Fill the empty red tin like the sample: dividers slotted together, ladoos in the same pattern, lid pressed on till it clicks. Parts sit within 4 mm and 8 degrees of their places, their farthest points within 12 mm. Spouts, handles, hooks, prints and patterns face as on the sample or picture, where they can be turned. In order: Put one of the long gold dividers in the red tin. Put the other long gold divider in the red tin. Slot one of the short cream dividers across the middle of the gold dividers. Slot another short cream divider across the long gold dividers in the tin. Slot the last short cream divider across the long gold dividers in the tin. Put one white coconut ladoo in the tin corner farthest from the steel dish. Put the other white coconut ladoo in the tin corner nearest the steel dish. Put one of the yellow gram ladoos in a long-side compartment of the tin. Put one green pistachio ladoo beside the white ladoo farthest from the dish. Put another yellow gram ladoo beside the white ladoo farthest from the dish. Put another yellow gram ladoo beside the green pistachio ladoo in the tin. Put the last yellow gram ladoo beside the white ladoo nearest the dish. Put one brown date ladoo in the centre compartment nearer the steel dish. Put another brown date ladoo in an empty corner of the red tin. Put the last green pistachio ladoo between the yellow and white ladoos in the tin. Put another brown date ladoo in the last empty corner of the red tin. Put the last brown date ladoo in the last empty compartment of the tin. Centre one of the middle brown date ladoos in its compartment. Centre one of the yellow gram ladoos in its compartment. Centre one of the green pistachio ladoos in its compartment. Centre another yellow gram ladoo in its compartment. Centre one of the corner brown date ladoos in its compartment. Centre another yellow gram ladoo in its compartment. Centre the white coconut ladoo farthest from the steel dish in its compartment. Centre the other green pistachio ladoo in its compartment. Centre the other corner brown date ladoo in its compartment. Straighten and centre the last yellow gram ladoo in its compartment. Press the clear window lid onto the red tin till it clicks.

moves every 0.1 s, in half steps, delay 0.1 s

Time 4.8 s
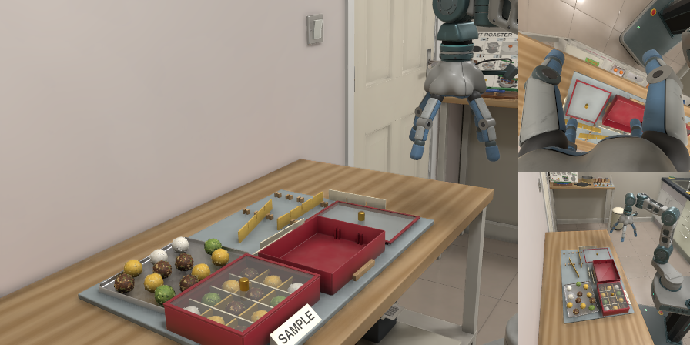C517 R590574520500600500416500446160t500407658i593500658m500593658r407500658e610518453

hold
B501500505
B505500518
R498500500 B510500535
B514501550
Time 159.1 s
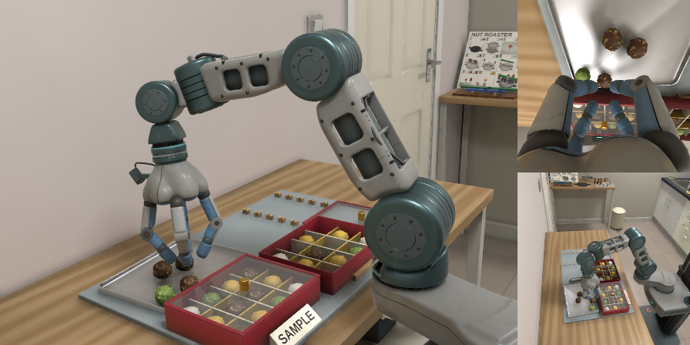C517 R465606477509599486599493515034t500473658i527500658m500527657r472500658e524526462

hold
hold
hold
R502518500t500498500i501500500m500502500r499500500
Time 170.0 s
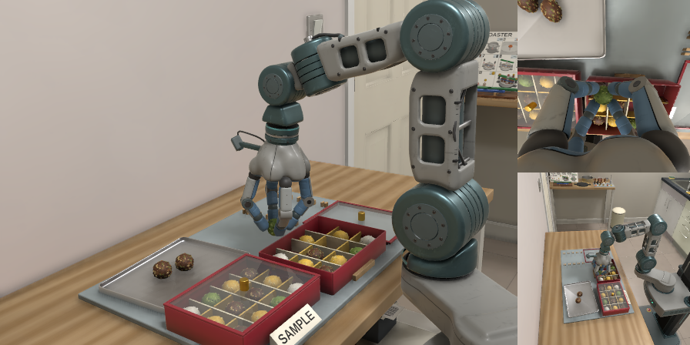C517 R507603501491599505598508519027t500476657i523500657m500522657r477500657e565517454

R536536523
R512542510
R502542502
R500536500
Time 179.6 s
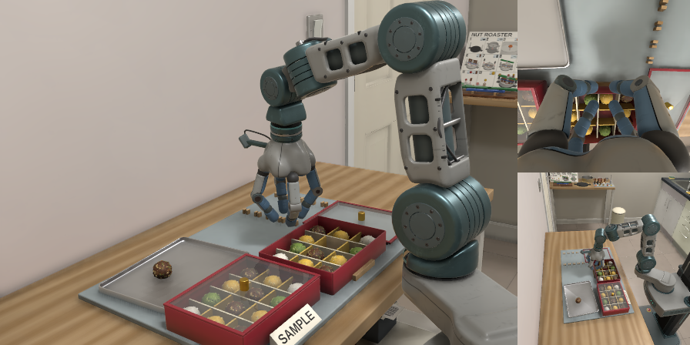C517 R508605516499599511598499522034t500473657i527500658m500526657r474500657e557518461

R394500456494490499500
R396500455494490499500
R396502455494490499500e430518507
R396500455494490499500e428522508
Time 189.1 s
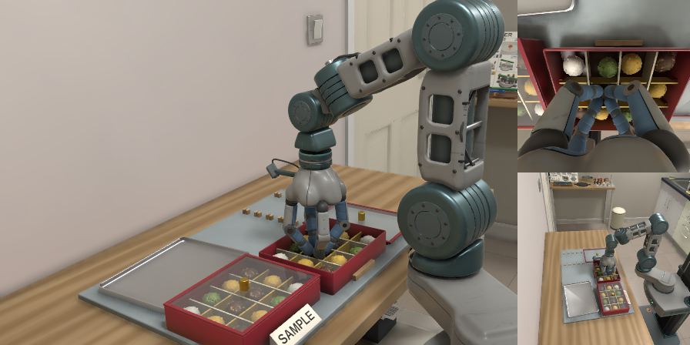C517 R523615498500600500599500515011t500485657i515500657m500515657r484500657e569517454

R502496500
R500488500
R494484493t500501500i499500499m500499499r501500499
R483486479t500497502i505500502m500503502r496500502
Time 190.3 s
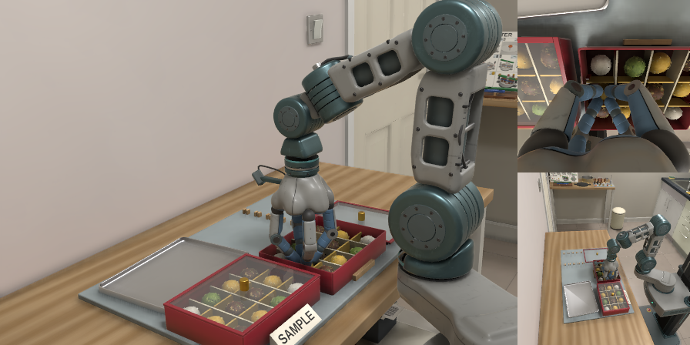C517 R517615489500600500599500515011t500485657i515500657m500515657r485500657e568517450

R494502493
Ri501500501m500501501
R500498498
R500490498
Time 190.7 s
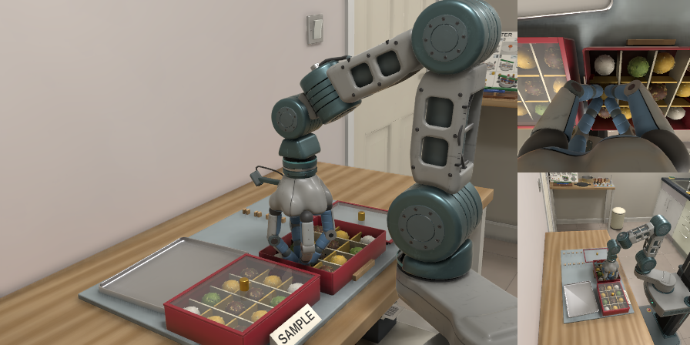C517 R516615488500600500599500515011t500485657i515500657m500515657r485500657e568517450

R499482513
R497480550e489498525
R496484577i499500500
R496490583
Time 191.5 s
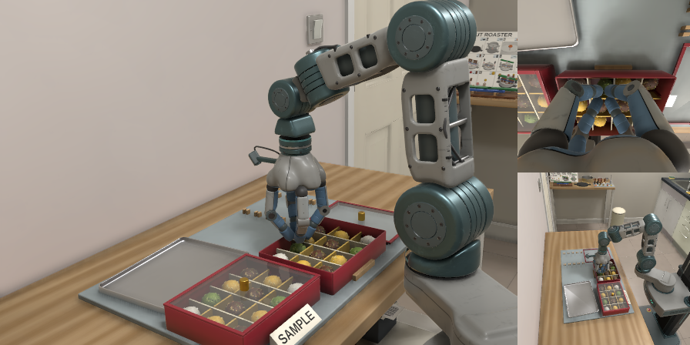C517 R515611506500600500599500515012t500485657i515500658m500516658r485500657e562517459

hold
hold
hold
R500512498
R500524500
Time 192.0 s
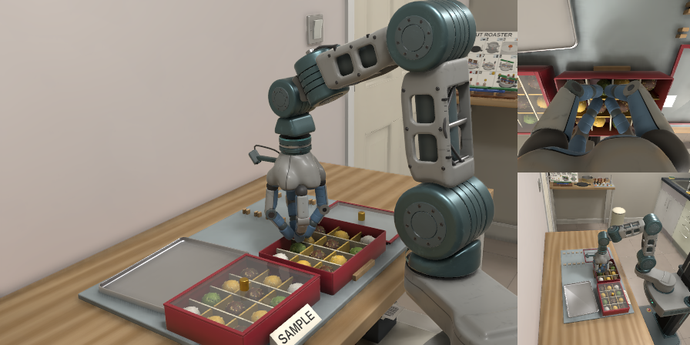C517 R515611507500600500599500515012t500485657i515500658m500516658r485500657e562517460

R500526500
R500518500
R498508498
R495504497
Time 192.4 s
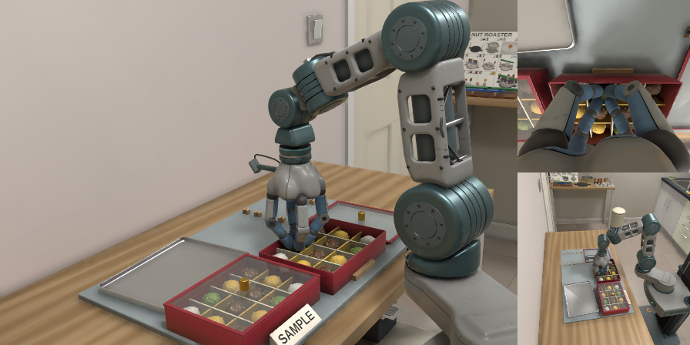C517 R515615507500600500599500515012t500485657i515500658m500516658r485500657e560518461

R492502493
R490502492m500500499
hold
R498498498i501500499
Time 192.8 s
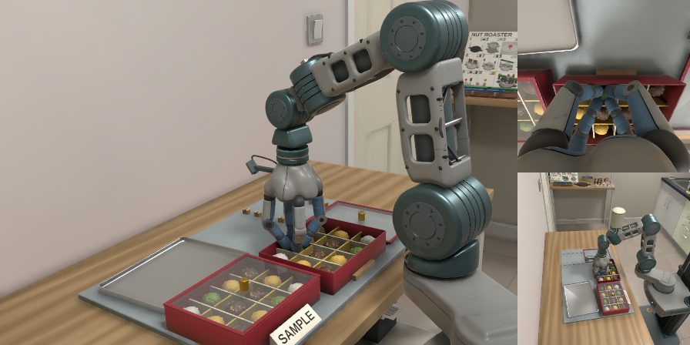C517 R513615506500600500599500515012t500485657i515500658m500516657r485500657e560518461

R500490500
R501484504
R512484518m500500501
R524490536i500500501
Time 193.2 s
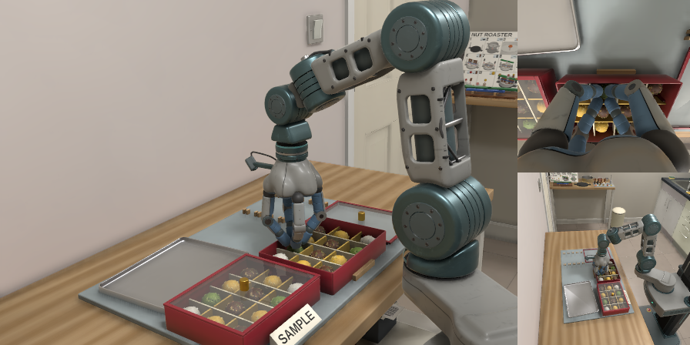C517 R513613506500600500599500516012t500485657i516500657m500515657r485500657e560517460

R530502545
R528510543
R518514527
R508514510
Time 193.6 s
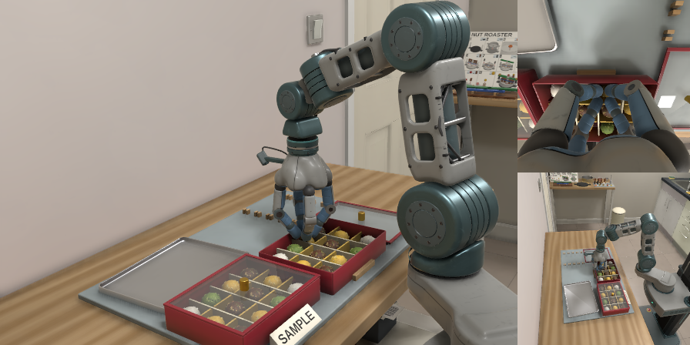C517 R519614515500600500599500515012t500485657i516500658m500516658r485500657e561518464

R502510500
R504504501
R507502503
R509502504
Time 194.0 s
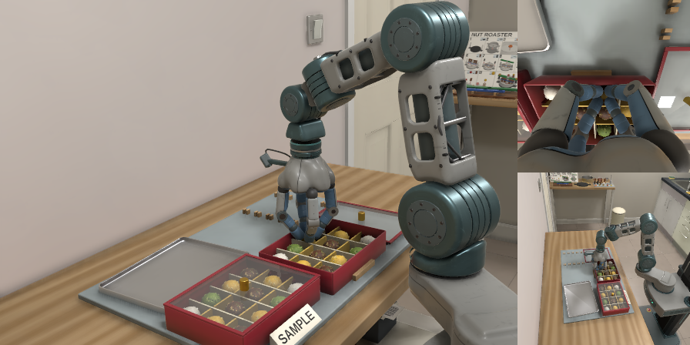C517 R520615515500600500599500515012t500485657i515500658m500516658r485500657e561518465

R507500503
R502498502
R500492500
R502484502
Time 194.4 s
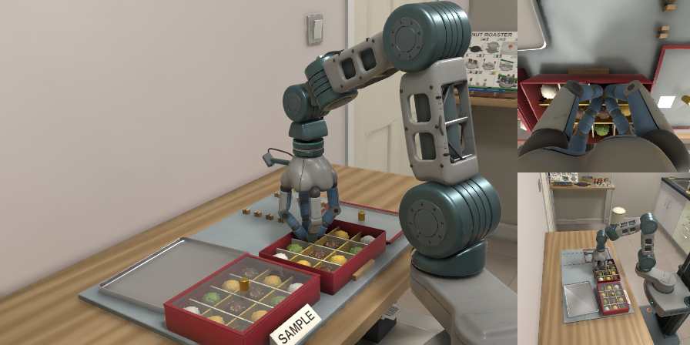C517 R521615516500600500599500515012t500485657i515500658m500516658r485500657e562518465

R512484518
R523488538
R527500547
R526510543e507508531
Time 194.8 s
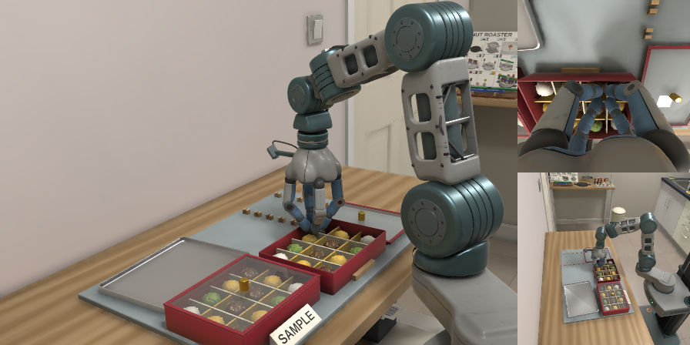C517 R525612521500600500599500515012t500485657i515500658m500516658r485500657e563518466

R516514527
R506514509
R502508500
R506504499
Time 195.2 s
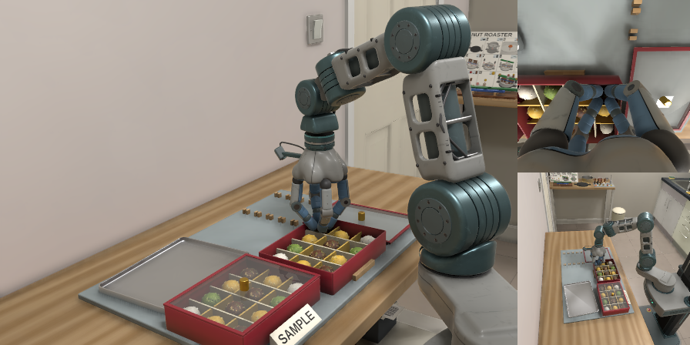C517 R527615526500600500599500515012t500485657i515500658m500516658r485500657e563520471

R512502499
R512500499
R508500498
R504498499
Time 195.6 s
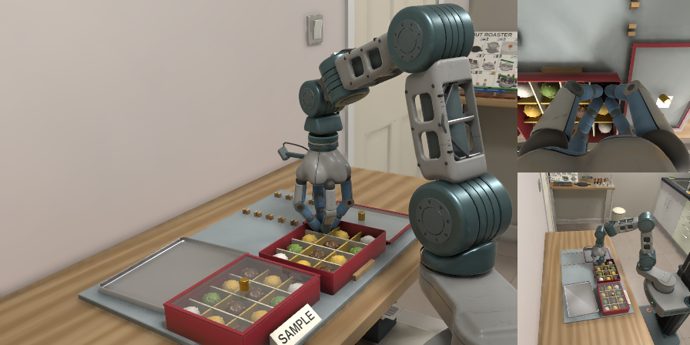C517 R529615526500600500599500515012t500485657i515500658m500516658r485500657e564519470

R500490500
R502484500
R514488489
R528494478
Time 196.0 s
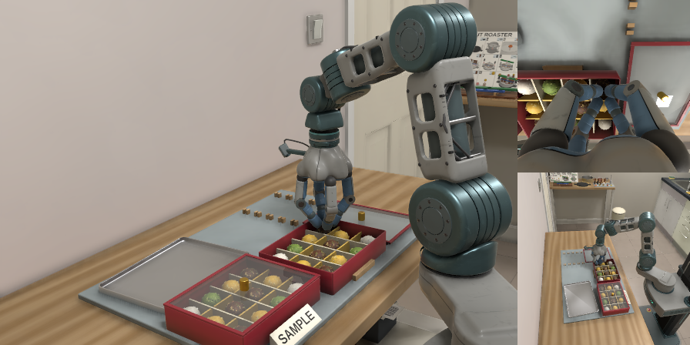C517 R530613525500600500599500515012t500485657i515500658m500516658r485500657e565519469

R535504472
R533510472
R519514484
R507514494
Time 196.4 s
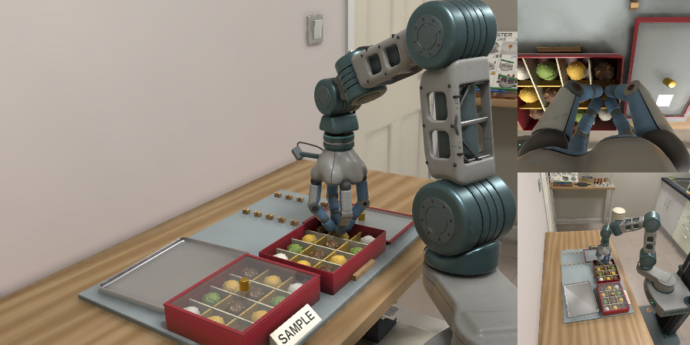C517 R537614520500600500599500515012t500485657i515500658m500516658r485500657e570518464

R502510500
R506504499
R509502496
R509502496
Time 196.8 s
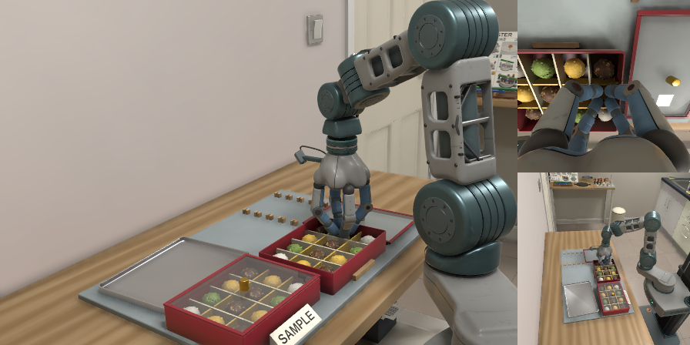C517 R538615519500600500599500515012t500485657i515500658m500516658r485500657e571518464

R505500497
R502498500
R500492500
R500484500
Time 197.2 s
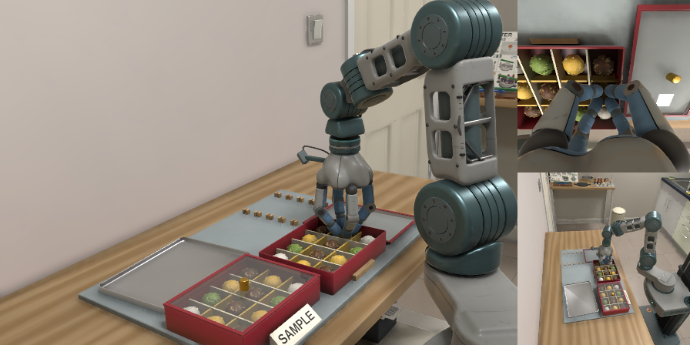C517 R539615519500600500599500515012t500485657i516500658m500515658r485500657e572517463

hold
hold
R500500500
hold
R502498498
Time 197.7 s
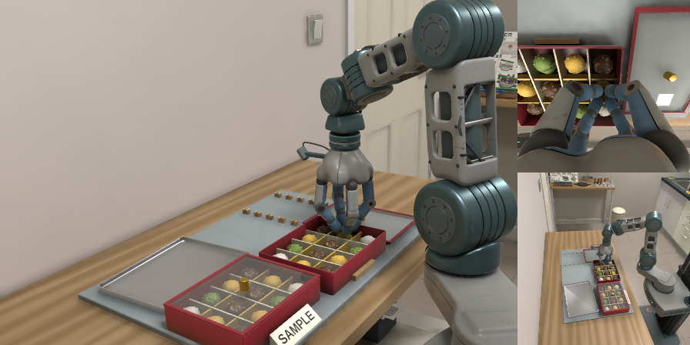C517 R539613519500600500599500515012t500485657i516500658m500515658r485500657e572517462

R512492491
R529486481
R548498469
R557514461
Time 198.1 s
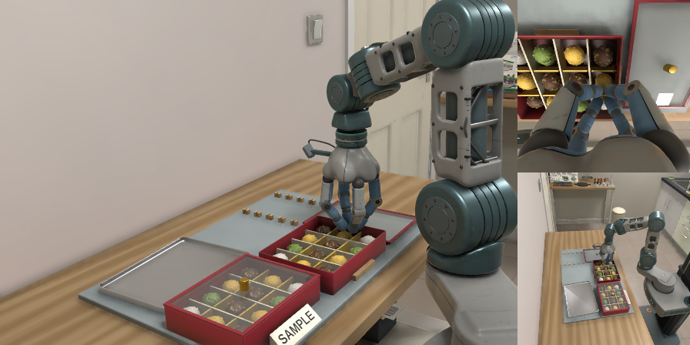C517 R543611516500600500599500515012t500485657i516500658m500515658r485500657e574517459

R537520473
R514518491
R500512498
R498504498
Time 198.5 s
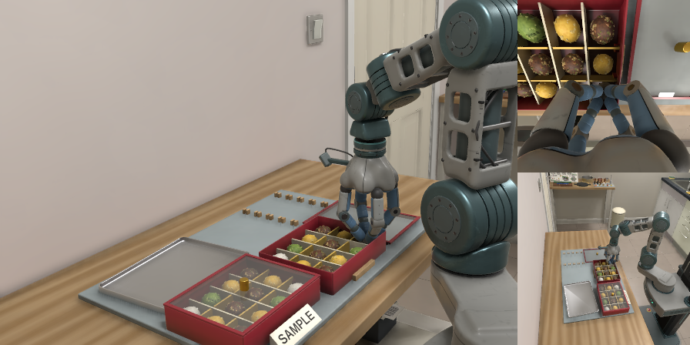C517 R550615511500600500599500515011t500485657i515500657m500515657r485500657e579517454

R497502497i501500500m500501500
R495502497
R495500497
R498498498m500501500
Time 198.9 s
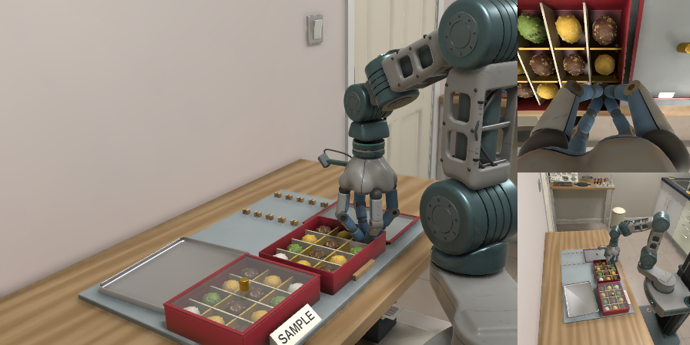C517 R549615511500600500599500515011t500485657i515500657m500515657r485500657e579517454

R500490500e508500500
R499484496
R487484480
R473488461
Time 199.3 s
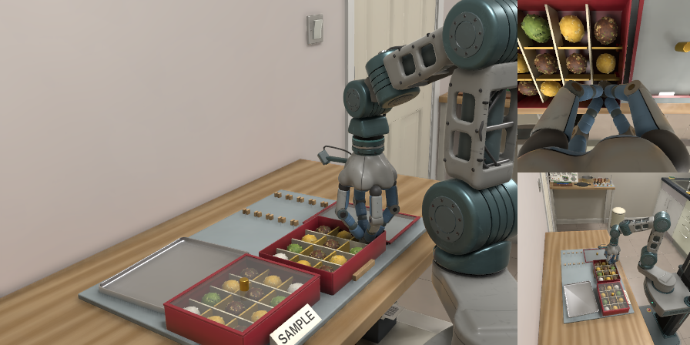C517 R549613510500600500599500515012t500485657i515500657m500516657r485500657e580517453

R465500450
R469510453
R481516471
R494514489
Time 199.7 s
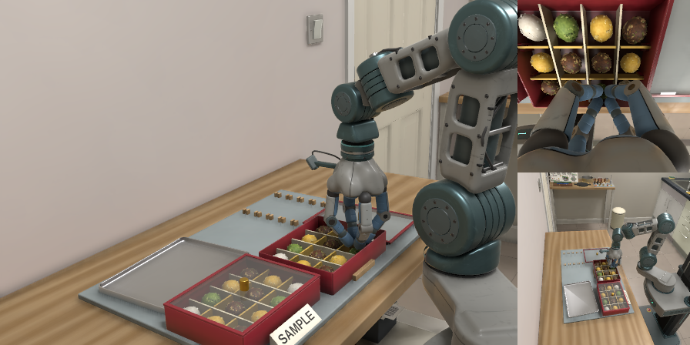C517 R542613501500600501599500515012t500485657i515500657m500516657r485500657e581517448

R498508500
R497504505
R493502508
R492500510
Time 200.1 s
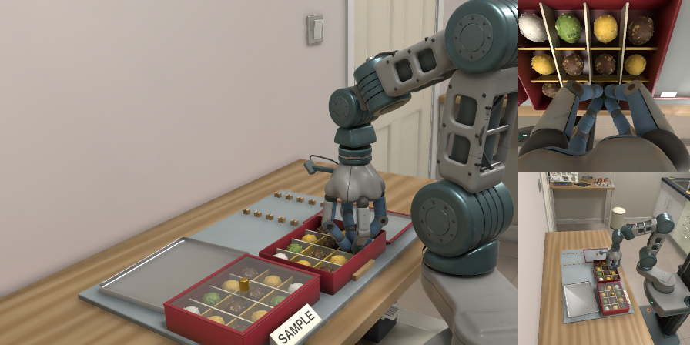C517 R541615501500600500599500515011t500485657i515500657m500515657r485500657e580517448

R493500508m500500501
R498498502
R500490500
R496484499
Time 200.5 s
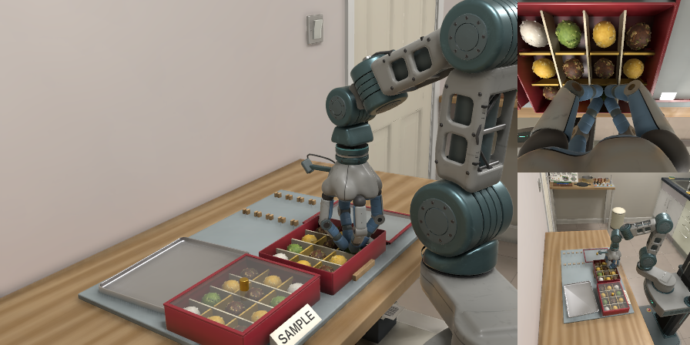C517 R540614502500600500599500515011t500485657i515500657m500515658r485500657e578517450

R467482491
R439484483
R428490481
R435496482
